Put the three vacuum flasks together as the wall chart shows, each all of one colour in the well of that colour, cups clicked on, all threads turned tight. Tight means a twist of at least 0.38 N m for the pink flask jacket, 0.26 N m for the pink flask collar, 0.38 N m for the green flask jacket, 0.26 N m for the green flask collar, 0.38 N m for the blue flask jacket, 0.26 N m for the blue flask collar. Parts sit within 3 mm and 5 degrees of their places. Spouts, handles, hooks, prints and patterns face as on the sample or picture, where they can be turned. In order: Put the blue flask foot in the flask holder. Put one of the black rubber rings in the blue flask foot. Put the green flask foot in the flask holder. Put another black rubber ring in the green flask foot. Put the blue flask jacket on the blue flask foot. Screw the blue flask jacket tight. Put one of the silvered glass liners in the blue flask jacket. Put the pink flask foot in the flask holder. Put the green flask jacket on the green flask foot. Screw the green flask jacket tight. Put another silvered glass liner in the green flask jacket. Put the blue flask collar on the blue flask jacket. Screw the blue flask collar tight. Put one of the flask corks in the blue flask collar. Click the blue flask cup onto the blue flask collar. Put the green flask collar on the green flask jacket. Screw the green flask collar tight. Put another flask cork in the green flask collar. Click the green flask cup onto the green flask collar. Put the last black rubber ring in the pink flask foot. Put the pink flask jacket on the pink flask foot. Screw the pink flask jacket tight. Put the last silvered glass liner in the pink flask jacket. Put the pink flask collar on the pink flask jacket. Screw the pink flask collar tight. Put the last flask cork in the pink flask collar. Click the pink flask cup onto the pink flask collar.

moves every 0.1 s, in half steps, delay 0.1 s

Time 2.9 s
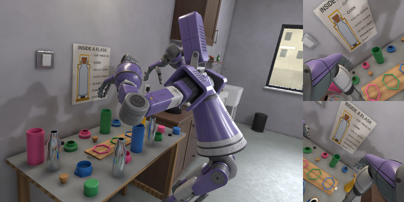C514 R506541555500600500414500552096t515488623i521606624m504606625r487607622e545509614 L454562498500600500586500448096t515512623i521394624m504394625r487393622e489549420

hold
hold
hold
hold
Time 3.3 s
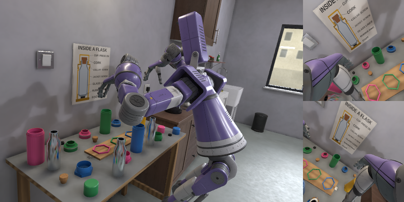C514 R506541555500600500414500552096t515488623i521606624m504606625r487607622e545509614 L454562498500600500586500448096t515512623i521394624m504394625r487393622e489549421

hold
Li501500500r500507501
Li502500500m501500500r500533498
Lm502500500r502561474
Li502500500r502555453
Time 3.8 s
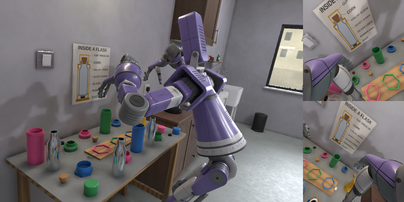C514 R506541555500600500414500552096t515488623i521606624m504606625r487607622e545509614 L454562498500600500586500448096t515512623i522395624m505394625r487415622e489549421

Lr505530450
Lr502508473
Lr500502491
Lr500500495
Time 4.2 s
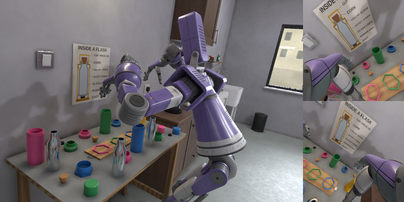C514 R506541555500600500414500552096t515488623i521606624m504606625r487607622e545509614 L454562498500600500586500448096t515512623i524395624m506394625r490460571e489549421

hold
Ri501500500r500494501
Ri502500500m501500500r500467498
Rm502500500r502438474
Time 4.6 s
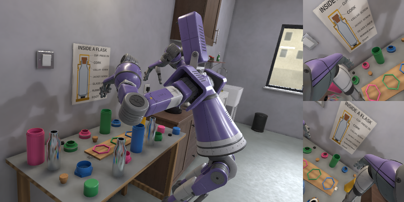C514 R506541555500600500414500552096t515488623i522605624m504606625r487603622e545509614 L454562498500600500586500448096t515512623i524395624m506394625r490460566e489549421

Ri502500500m502500500r502445453
Rr504470450
Rr502493472
hold
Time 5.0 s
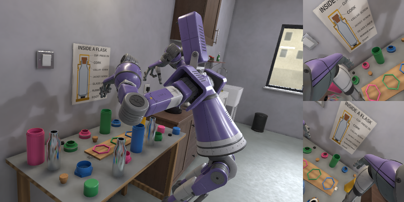C514 R506541555500600500414500552096t515488623i524605624m506606625r490541574e545509614 L454562498500600500586500448096t515512623i524395624m506394625r490460566e489549421

Rr500500495
L500502498500494500500t500495501i500508501m500505500
L499508494500478500500t500490501m500511500
L495514489500466500500t500492501i500507500m500512500
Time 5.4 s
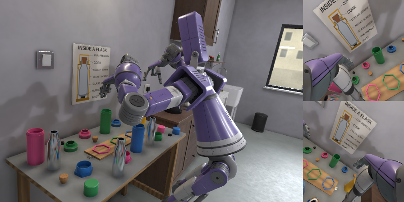C514 R506541555500600500414500552096t515488623i524605624m506606625r490540566e545509614 L454562498500600500587500451096t515509624i524400625m506397625r490460566e489549421

L493518485500464500500t500494500i500505500m500505500
L494524481500464500500t500497500i500502500m500501500
L495528475500464500500t500484501i499508501m500506500r500500498
L493532471500462500500t500496500i500502500m500502500r499500500
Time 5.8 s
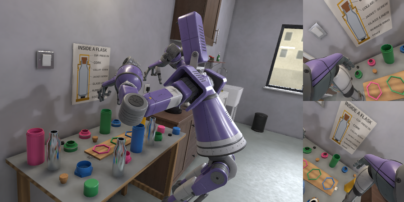C514 R506541555500600500414500552096t515488623i524605624m506606625r490540566e545509614 L453566495500600500597500477081t515501624i524405625m506405625r490460566e489550420

L491536469500462500500t500488501i500507501m500507500r500500498
L489538469498464500500t500506500i500498500m500498500r500500501
L489540467498464500500
L489538467500464500500
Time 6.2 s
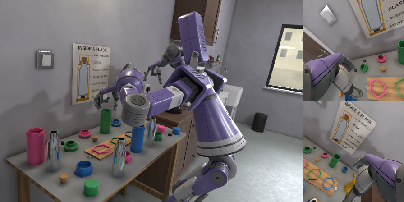C514 R506541555500600500414500552096t515488623i524605624m506606625r490540566e545509614 L451574488500600500600500505070t515494625i523410626m506409625r490460565e491550418

L489538467500462500500t500503499
L489538467500462500500
L491540469500464500500
L491538469498464500500
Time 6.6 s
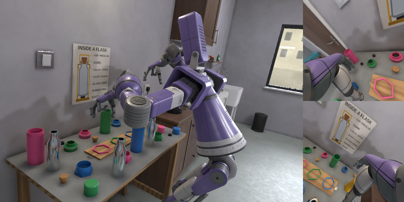C514 R506541555500600500414500552096t515488623i524605624m506606625r490540566e545509614 L449583481500600500595500532077t515499624i523408626m506407625r490460566e493551417

L489538467498464500500e500502500
L489540467500464502500e502494496
L489538467500464502500e502504500
L491538469500464500500
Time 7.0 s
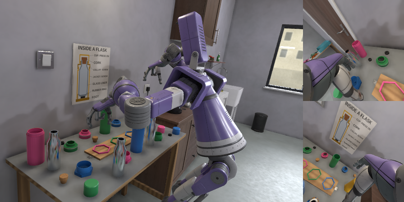C514 R506541555500600500414500552096t515488623i524605624m506606625r490540566e545509614 L446591474500600500582500557077t515499624i523408626m506407625r490460566e493552417

L489538469500464500500
L489540467498464500500
L489538467498464500500e498510504
L489538469500464500500e495504506
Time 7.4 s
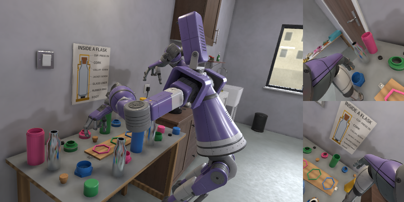C514 R506541555500600500414500552096t515488623i524605624m506606625r490540566e545509614 L444600466500600500564500577077t515499624i523408626m506407625r490460566e493555418

L489538467500462500500
L491538469500464500500
L491538469500464500500e497512506
L489538467500464500500e495508508
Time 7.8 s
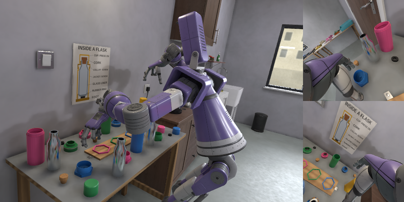C514 R506541555500600500414500552096t515488623i524605624m506606625r490540566e545509614 L442608459500600500540500592077t515499624i523408626m506407625r490460566e493558420

L489536469500464502500e497512508
L491538469500464500500
L491536471500464500500
L493530475498464500500e493514513
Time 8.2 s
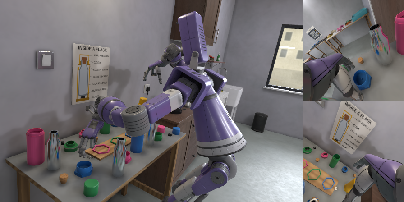C514 R506541555500600500414500552096t515488623i524605624m506606625r490540566e545509614 L440616452500600500513499599077t515499624i523408626m506407625r490460566e492562422

L494526479498464500500e488508515
L494518483500464500500e488506515
L493514485500464500500e486500515
L497510492500472502500e487496511
